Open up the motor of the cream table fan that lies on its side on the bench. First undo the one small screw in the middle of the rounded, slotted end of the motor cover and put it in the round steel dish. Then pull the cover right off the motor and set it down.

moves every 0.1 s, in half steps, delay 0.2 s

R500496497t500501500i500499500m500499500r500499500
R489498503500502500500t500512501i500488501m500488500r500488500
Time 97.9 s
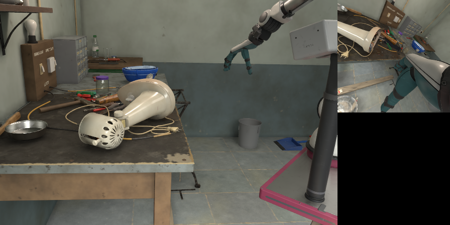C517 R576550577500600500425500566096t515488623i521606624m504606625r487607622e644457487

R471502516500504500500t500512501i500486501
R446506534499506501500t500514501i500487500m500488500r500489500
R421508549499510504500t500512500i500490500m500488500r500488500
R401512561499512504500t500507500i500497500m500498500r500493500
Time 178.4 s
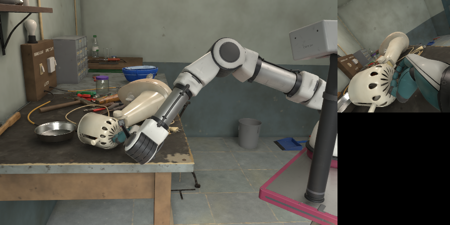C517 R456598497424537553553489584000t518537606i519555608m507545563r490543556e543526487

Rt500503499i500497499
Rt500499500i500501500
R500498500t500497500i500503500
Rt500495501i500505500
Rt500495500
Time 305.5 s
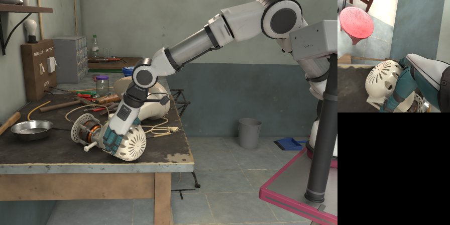C517 R467590477493574566443551436096t516483621i521611622m504610624r488606622e569493456

R527488518485506516500
R538484524478508523500
R540486524475506526500
R543484527474506528500
R542484526475508526500
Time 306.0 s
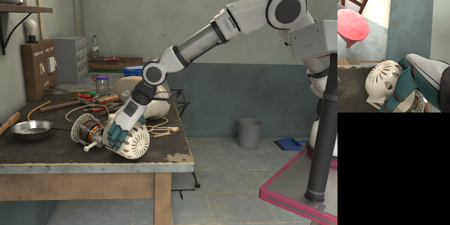C517 R471589480488579560436540434096t516483621i521611622m504610624r488606622e574486462

R539488523478508523500
R533492517479506519500t495533504r501491502
R530494517481504518500
R529494519482504519500
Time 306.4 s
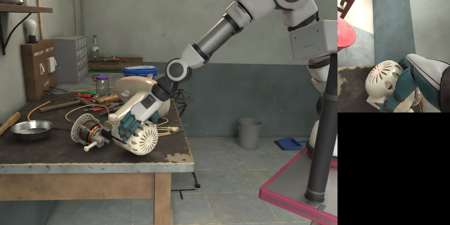C517 R479587486474585545427512433096t516483621i521611622m504610624r488606622e584475489

R530498517484506520500
R530500517479506522500e522514605
R533504517477506525500
R536510520475506529500
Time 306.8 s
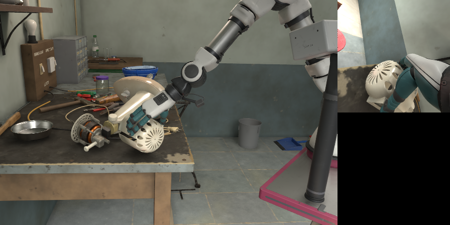C517 R484587489465586536424496435096t515483621i521611622m504610624r488606622e588475507

R539514523474508530500
R539516523473506532500
R537516519475506529500
R529516513481504523500t497532504
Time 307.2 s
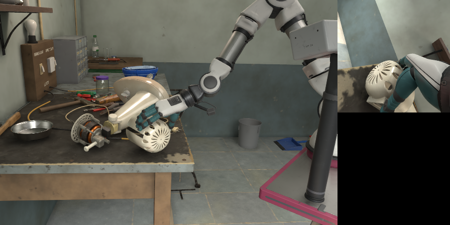C517 R491588493449583524424470442096t515483621i521611622m504610624r488606622e592481530

R514510505488502513500
R506508503495502506500
R503508500496500504500
R504510498
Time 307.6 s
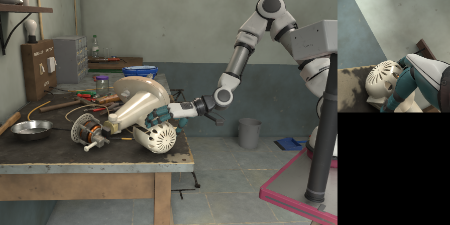C517 R496591496437576514429450450096t515483621i521611622m504610624r488606622e593491546

R503504500499500501500
hold
R501500499
hold
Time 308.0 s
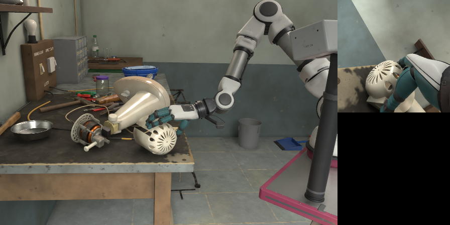C517 R496593496435575512430447452096t515483621i521611622m504610624r488606622e592494549

Rt500520505i500480506m500488502r501494501
R500498497t499503501i500497501m500498500r500499500
R506492497t500499499i500501499m500502499r500502500
R517478494503500497500t500497498i500504498m500504498r500504499
R524464492504500496500t500495497i500507495m500508495r500511494e530460476
R525456491505500494500t500488493i500514489m500511491r500520486
R521450492508500491500t500488491i500512489m500511490
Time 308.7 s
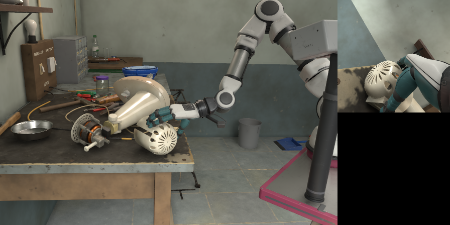C517 R498591496436576512430448452096t515480620i521613621m504612623r488608621e594492548

R514434491512500487500t500493493i500508493m500509492
R505420494515500481500t498497496
R500412494516500477500t500499498r500501499
R496416496515500478500t500500499m500501500
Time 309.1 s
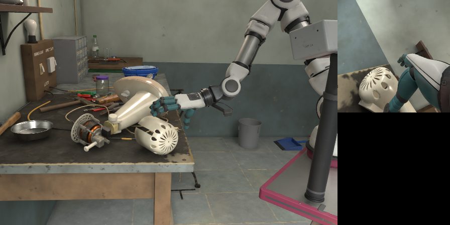C517 R502581495440578517427455449096t515467611i521626610m504625612r487627608e604479537

R496430496514500483500
R497452497510500487500
R498474496
hold
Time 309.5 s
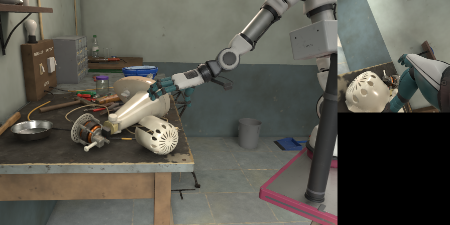C517 R502565495452584526421472445096t515466609i521627609m504627611r487628607e617465516

hold
hold
hold
hold
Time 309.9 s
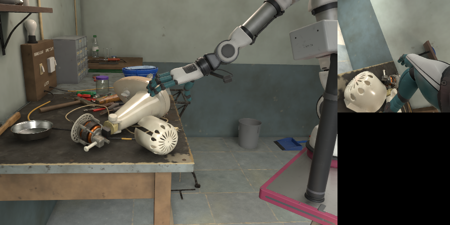C517 R502562495455585527421476444096t515467609i521627609m504627611r487628607e619463513

R500500497
R498500496
hold
hold
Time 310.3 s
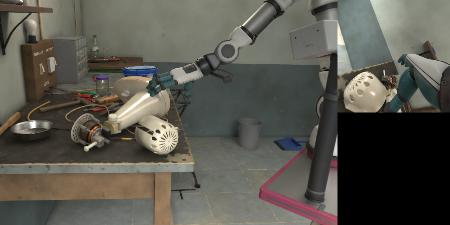C517 R502562495455585527421475444096t515467609i521627609m504627611r487628607e618463513

hold
hold
hold
hold
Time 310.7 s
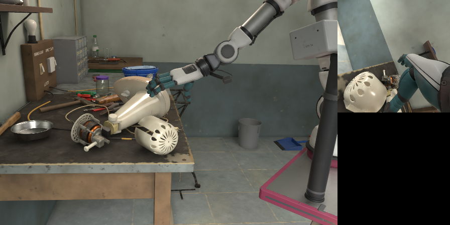C517 R502562494455585527421475444096t515467609i521627609m504627611r487628607e618463513

hold
hold
hold
hold
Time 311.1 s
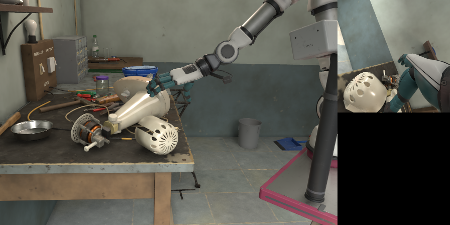C517 R502562494455585527421475444096t515467609i521627609m504627611r487628607e618463513

hold
hold
hold
hold
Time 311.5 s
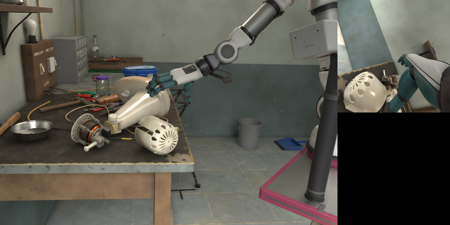C517 R502562494455585527421475444096t515467609i521627609m504627611r487628607e618463513

hold
hold
hold
hold
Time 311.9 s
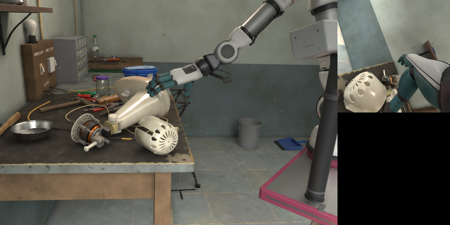C517 R502562494455585527421475444096t515467609i521627609m504627611r487628607e618463513

hold
hold
hold
hold
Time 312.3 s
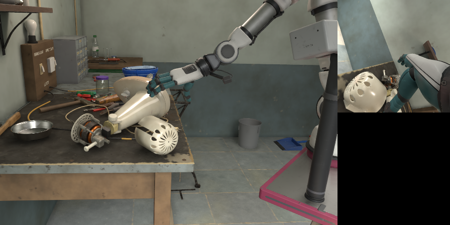C517 R502562494455585527421475444096t515467609i521627609m504627611r487628607e618463513

done
